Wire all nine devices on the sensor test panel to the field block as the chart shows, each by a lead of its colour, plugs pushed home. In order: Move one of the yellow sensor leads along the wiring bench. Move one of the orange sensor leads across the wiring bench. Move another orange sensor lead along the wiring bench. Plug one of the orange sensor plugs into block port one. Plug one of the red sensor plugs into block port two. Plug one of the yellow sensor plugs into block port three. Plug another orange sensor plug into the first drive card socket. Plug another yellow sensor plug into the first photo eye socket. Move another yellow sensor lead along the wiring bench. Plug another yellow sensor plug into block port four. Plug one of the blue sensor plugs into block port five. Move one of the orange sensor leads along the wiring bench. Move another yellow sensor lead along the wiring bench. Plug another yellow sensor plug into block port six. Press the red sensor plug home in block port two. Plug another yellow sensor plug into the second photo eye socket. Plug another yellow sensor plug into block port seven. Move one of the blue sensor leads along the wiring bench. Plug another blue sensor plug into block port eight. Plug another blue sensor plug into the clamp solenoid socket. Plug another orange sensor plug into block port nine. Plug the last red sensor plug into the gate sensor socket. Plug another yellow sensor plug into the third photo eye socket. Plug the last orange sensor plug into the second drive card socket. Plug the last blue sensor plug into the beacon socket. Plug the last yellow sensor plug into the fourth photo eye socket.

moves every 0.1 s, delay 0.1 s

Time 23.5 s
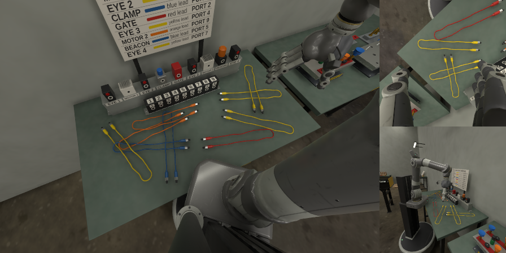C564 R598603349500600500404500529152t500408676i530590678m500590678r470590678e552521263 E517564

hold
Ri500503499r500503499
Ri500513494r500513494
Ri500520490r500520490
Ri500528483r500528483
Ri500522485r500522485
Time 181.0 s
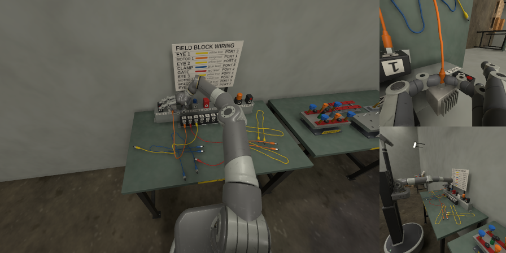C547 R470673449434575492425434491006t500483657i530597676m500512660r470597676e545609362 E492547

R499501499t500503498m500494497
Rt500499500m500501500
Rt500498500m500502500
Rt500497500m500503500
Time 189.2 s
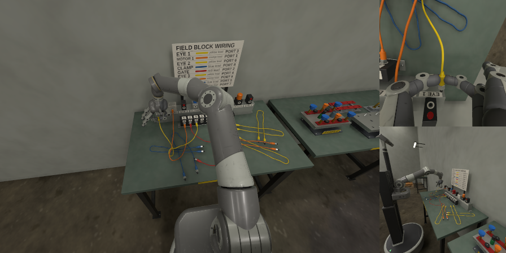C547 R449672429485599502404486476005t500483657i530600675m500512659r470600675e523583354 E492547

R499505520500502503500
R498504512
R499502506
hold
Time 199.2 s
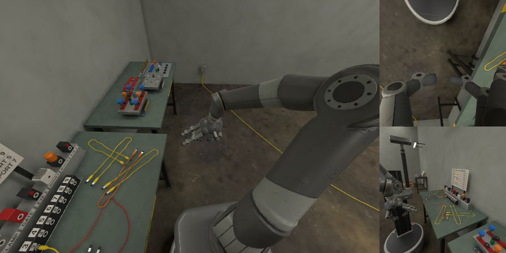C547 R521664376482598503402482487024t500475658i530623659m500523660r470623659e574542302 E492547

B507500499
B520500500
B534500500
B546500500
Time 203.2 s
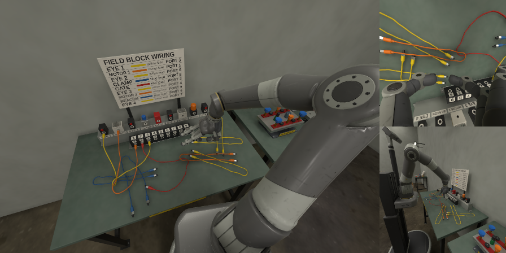C547 R520664376482598503402482487024t500475658i530623659m500523660r470623659e574542303 E492547

B504501541
B503501533
B502501527
B502501521
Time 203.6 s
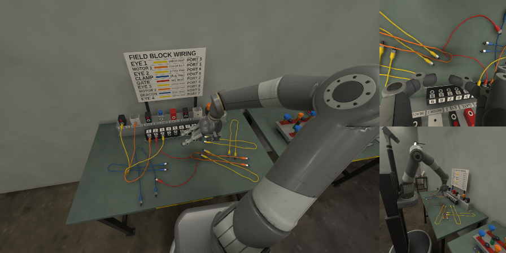C547 R520664376482598503402482487024t500475658i530623659m500523660r470623659e573542303 E492547

R501500500 B501501513
B500501505
hold
hold
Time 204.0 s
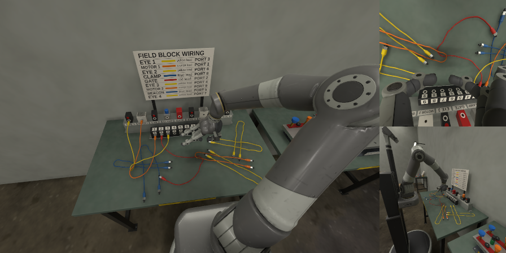C547 R520664376482598503402482487024t500475658i530623659m500523660r470623659e574542302 E492547

hold
R508502497500507500500 B500500500
R518505493500516500500
R531509487500528499500
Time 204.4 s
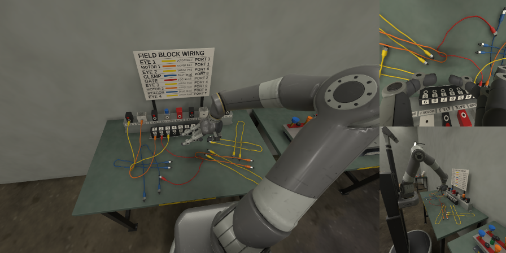C547 R522665375482598504402482491024t500475658i530623659m500523660r470623659e574541301 E492547

R542512483500539499500
R549512480500544499500
R552511479499546499500
R552510479499548499500
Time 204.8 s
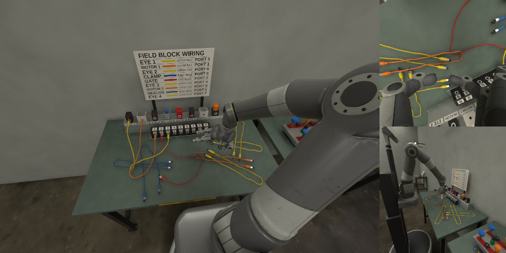C547 R542670367489599513416484552024t500475658i530623659m500523660r470623659e564533288 E492547

R552509480499548499500
R552509479499547499500
R552509479498547499500
R552512479498547499500
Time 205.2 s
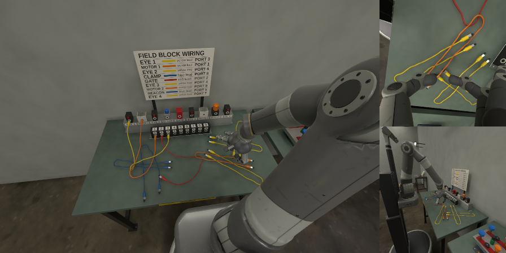C547 R566674358500599516474485595024t500475658i530623659m500523660r470623659e558530285 E492547

R551516480498546499500
R549520481498544499500e514507514
R545521483498540499500e516509516
R533517486499530499500e512508515
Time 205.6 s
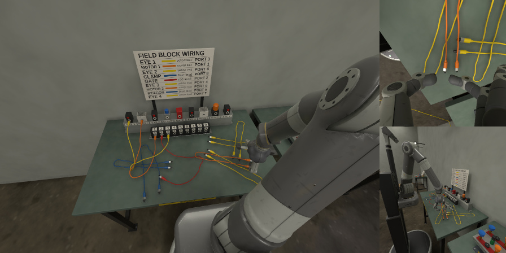C547 R586681350508599511535487593024t500475658i530623659m500523660r470623659e562532288 E492547

R521511491499519498500e507505511
R510505496499509498500e503503507
Re499501503
R500500500
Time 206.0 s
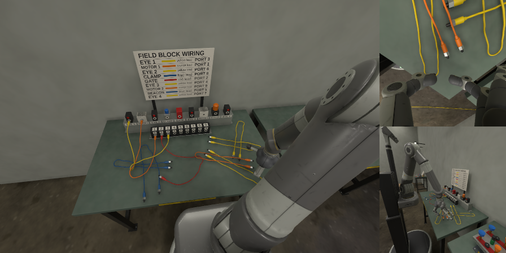C547 R596686345511599506564488576024t500475658i530623659m500523660r470623659e566535293 E492547

hold
R500501500500500500500i500502498r500502498
R500507500t500503499i500501499m500496499r500501499
R501515498t500502500i500502498m500498500r500502498
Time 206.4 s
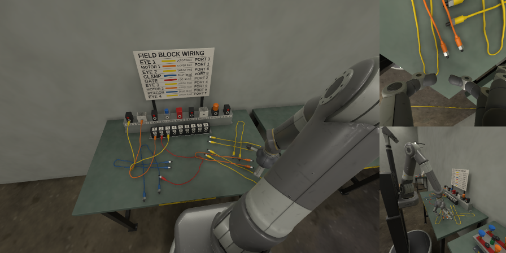C547 R597687345512599506564488576024t500475658i530622659m500523660r470622659e566535294 E492547

R501526497t500503499i500501499m500495498r500501499
R501532496t500499500i500503497m500500501r500503497
R501530497t500502499i500501499m500496499r500502498
R501523498t500500501i500505496m500501501r500505496
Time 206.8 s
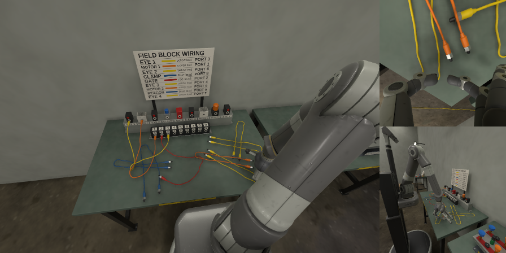C547 R597699344511599506564488576019t500477657i530621660m500520659r470621660e571541304 E492547

R500514498
R500506499i500503497m500502501r500503497
R500503500i500501499
Rt500499500
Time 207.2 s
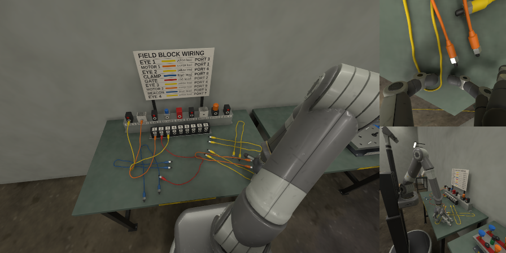C547 R597704343512599506564488576018t500478658i530625657m500520660r470625657e572543307 E492547

R500502500t500504500m500496500
Rt500505501m500495500
Rm500495500
Rm500495500
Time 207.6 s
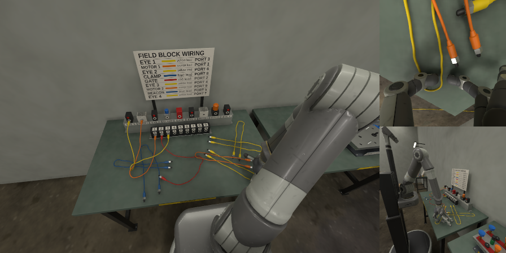C547 R597704343511599505564489576013t500480658i530625657m500516660r470624657e572543308 E492547

Rt500499500m500495500
Rt500498500m500495500
Rm500495500
Rm500495500
Rm500495500
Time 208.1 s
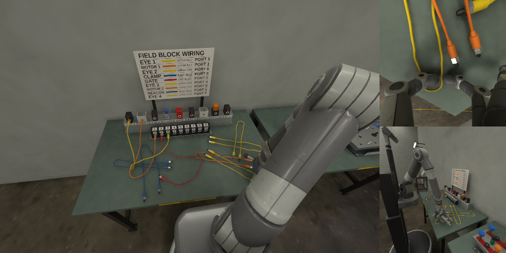C547 R597704343511599505564489576007t500480657i530625657m500510660r470624657e572543308 E492547

Rm500495500
Rt500501500m500499499
Rt500506499i500497503m500494496r500498502
Rt500512495i500493506m500486490r500493506
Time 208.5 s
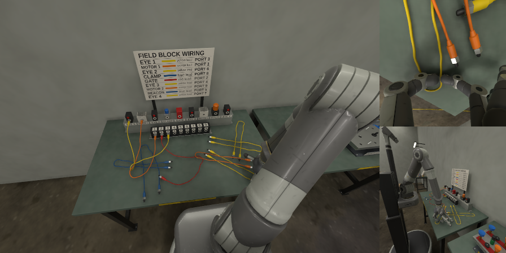C547 R597704343511599505564489576002t500480657i530625657m500505660r470624657e572543308 E492547

Rt500516492i500493506m500480485
Ri500492506m500481487r500492506
Rt500515492i500492506r500492506
Ri500492506m500480487r500492506
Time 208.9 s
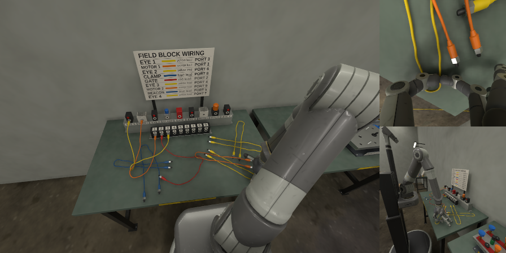C547 R597704343511599505564489576000t500483657i530616664m500503658r470616664e572543308 E492547

Rt500515492i500492505m500480486r500492505
R501501501t500516492i500492505r500492505
R501498501502499499500t500516491i500492505m500479485r500492505
R501495501504499498500i500492505r500492505
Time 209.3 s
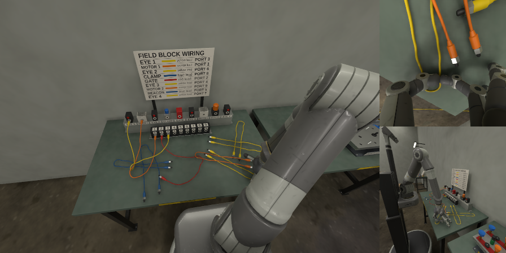C547 R597704343512599506564488576000t500483658i530606671m500503659r470606670e572543307 E492547

R500490500505500496500t500516490r500493504
R500486500506500495500m500478484
R499487500505500495500t500516490i500499500
R500491500503500497500r500498501
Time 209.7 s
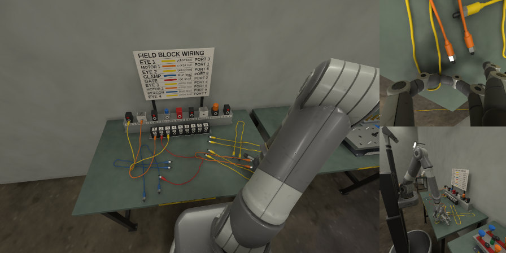C547 R597699343517598514563479575000t500484658i530600675m500503660r470599675e562539307 E492547

Ri500499500
R501499500i500497501
Rt500516490r500499500
Ri500496501
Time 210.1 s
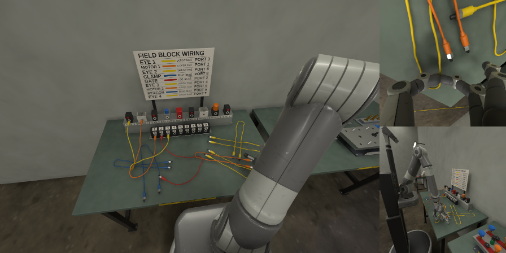C547 R597698344519597515562476575000t500484659i530597675m500503660r470598676e560538307 E492547

Rr500499500
Rr500498501
hold
hold
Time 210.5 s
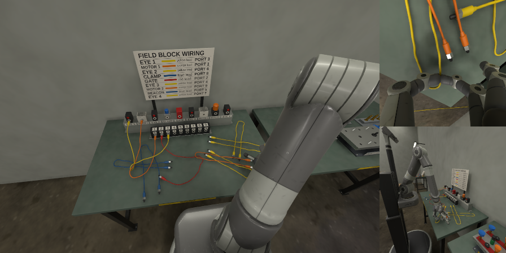C547 R597698344519597515562476575000t500484659i530594676m500503660r470596676e560538307 E492547

hold
R503498498500501500500
R508494495
R514490492500502500500
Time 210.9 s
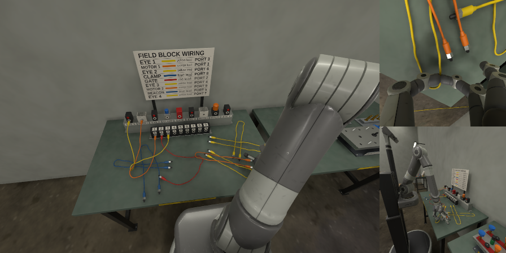C547 R598697343519597515563476574000t500484659i530594676m500503660r470595677e562538304 E492547

R520487489500503500500
R525484486500504500500
R529481484500504500500e507493472
R532479483500504500500e502493475
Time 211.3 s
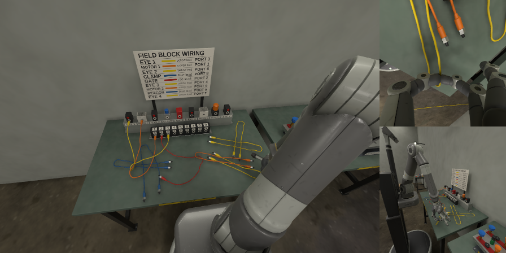C547 R608690337520597514566476571000t500484659i530594676m500503660r470595677e566534292 E492547

R531479484500505500500
R529477485500506500500
R526473486500506500500
R519468491500506500500t500516489
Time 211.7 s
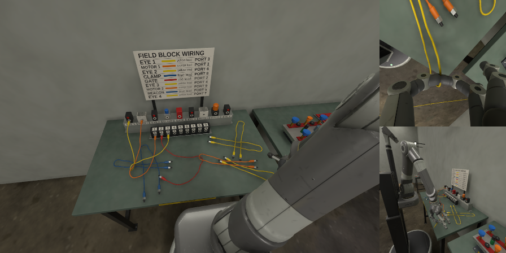C547 R621680330521597512572476565000t500484659i530594676m500503660r470595677e565532282 E492547

R511462497500507500500
R504456502500509500500
R497452506500510500500
R494449509499510500500
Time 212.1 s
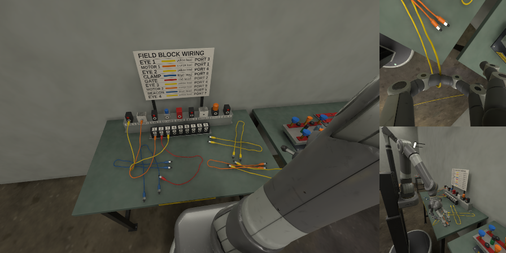C547 R625665329522597511578476558000t500484659i530594676m500503660r470595677e556528277 E492547

R493448510499510500500
R492448510500510500500
R492448509500510500500
R492448510499510501500
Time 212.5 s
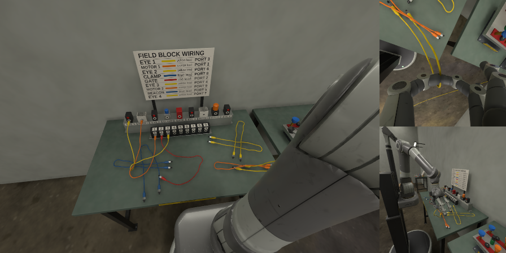C547 R622639333525597507587475543000t500484659i530594676m500503660r470595677e538525271 E492547

R493448510499510501500
R493449510499510500500
R493450509500510500500
R494456508500509501500
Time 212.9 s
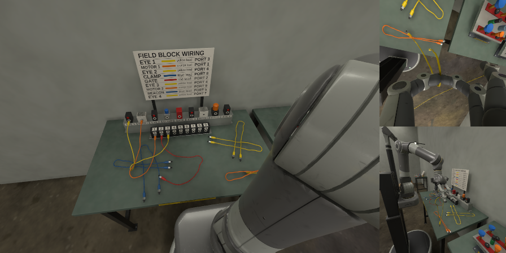C547 R619618337525597503592475531000t500484659i530594676m500503660r470595677e532525269 E492547

R496464507499508501500
R497475505499505500500
R498483504499503500500
R499491502
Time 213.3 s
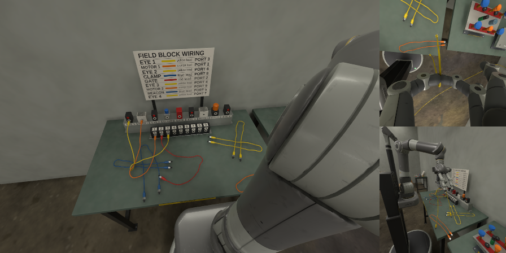C547 R616601340525597500595476520000t500484659i530594676m500503660r470595677e531525268 E492547

R500498500500501500500
hold
hold
hold
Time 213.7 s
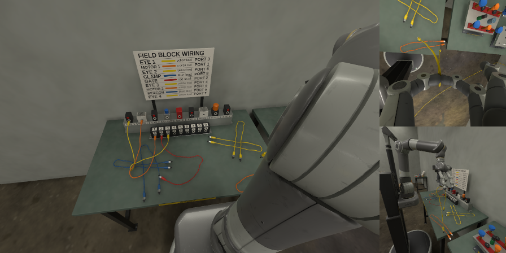C547 R616600340525597500595476519000t500484659i530594676m500503660r470595677e531525268 E492547

hold
hold
hold
hold
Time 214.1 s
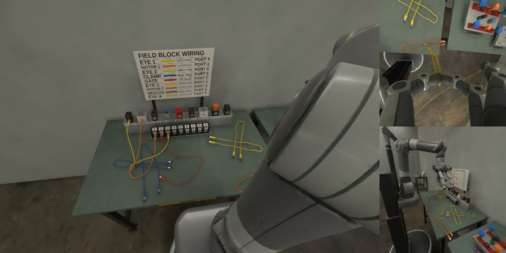C547 R616600340525597500595476519000t500484659i530594676m500503660r470595677e531525268 E492547

hold
hold
hold
hold
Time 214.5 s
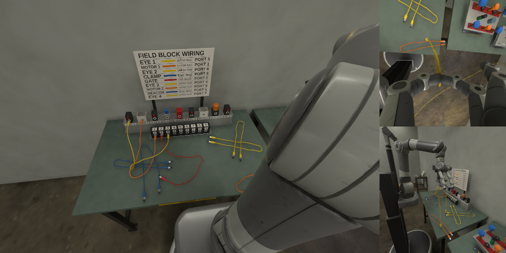C547 R616600340525597500595476519000t500484659i530594676m500503660r470595677e531525268 E492547

hold
hold
hold
hold
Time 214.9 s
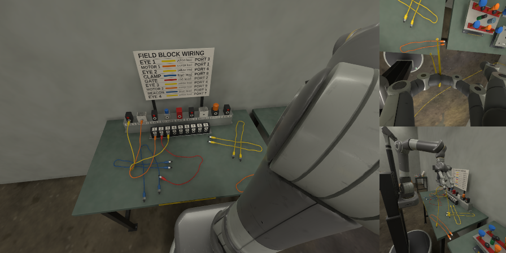C547 R616600340525597500595476519000t500484659i530594676m500503660r470595677e531525268 E492547

hold
hold
hold
hold
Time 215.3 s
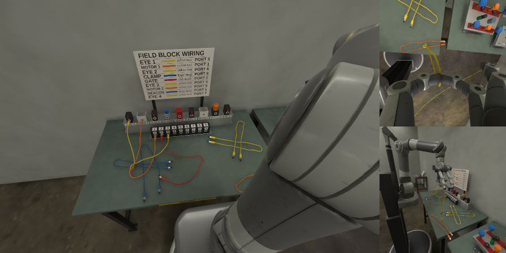C547 R616600340525597500595476519000t500484659i530594676m500503660r470595677e531525268 E492547

hold
hold
hold
hold
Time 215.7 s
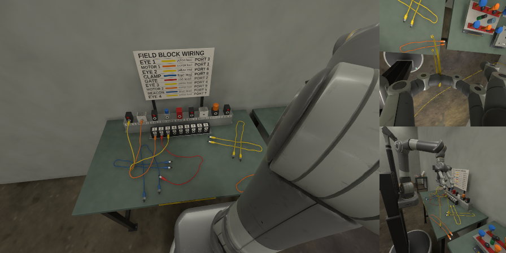C547 R616600340525597500595476519000t500484659i530594676m500503660r470595677e531525268 E492547

hold
hold
hold
hold
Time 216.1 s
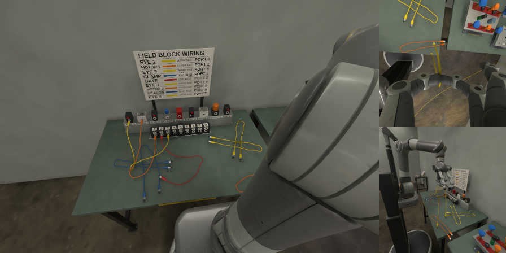C547 R616600340525597500595476519000t500484659i530594676m500503660r470595677e531525268 E492547

hold
hold
hold
hold
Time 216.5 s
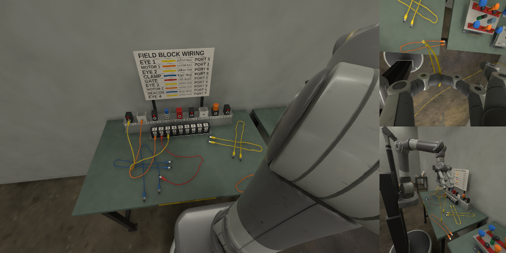C547 R616600340525597500595476519000t500484659i530594676m500503660r470595677e531525268 E492547

hold
hold
hold
hold
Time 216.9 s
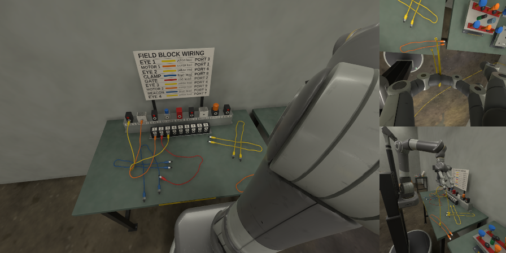C547 R616600340525597500595476519000t500484659i530594676m500503660r470595677e531525268 E492547

hold
hold
hold
hold
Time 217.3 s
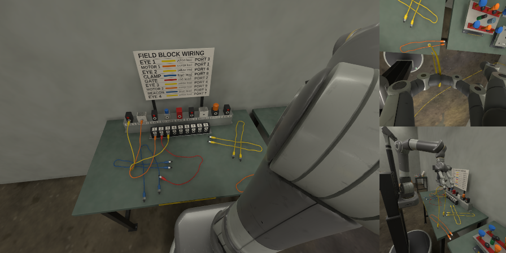C547 R616600340525597500595476519000t500484659i530594676m500503660r470595677e531525268 E492547

hold
hold
hold
hold
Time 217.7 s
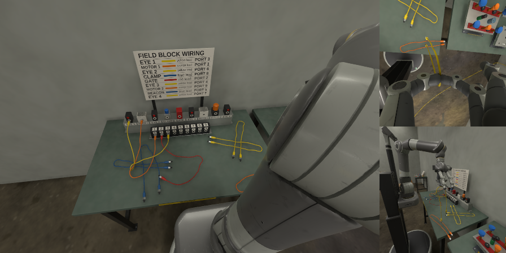C547 R616600340525597500595476519000t500484659i530594676m500503660r470595677e531525268 E492547

hold
hold
hold
hold
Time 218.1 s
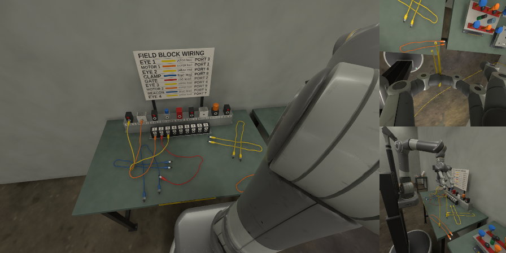C547 R616600340525597500595476519000t500484659i530594676m500503660r470595677e531525268 E492547

hold
hold
hold
hold
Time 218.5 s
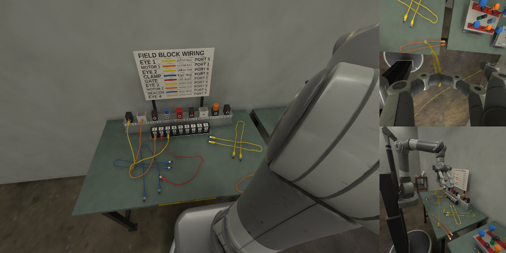C547 R616600340525597500595476519000t500484659i530594676m500503660r470595677e531525268 E492547

hold
hold
hold
hold
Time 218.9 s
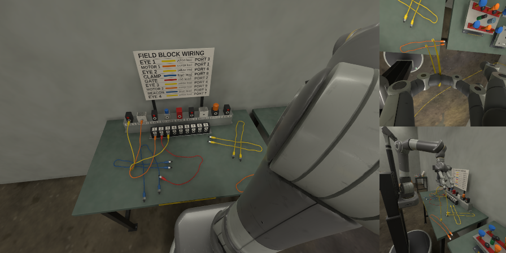C547 R616600340525597500595476519000t500484659i530594676m500503660r470595677e531525268 E492547

hold
hold
hold
hold
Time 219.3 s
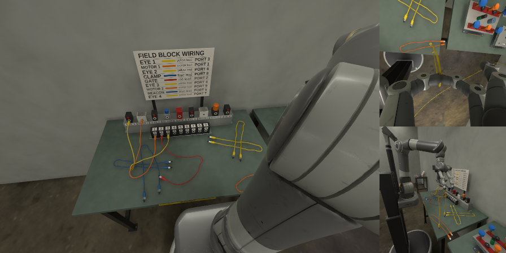C547 R616600340525597500595476519000t500484659i530594676m500503660r470595677e531525268 E492547

hold
hold
hold
hold
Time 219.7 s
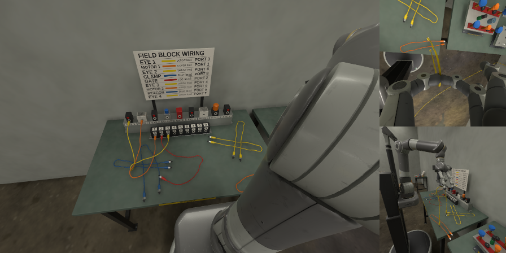C547 R616600340525597500595476519000t500484659i530594676m500503660r470595677e531525268 E492547

hold
hold
hold
hold
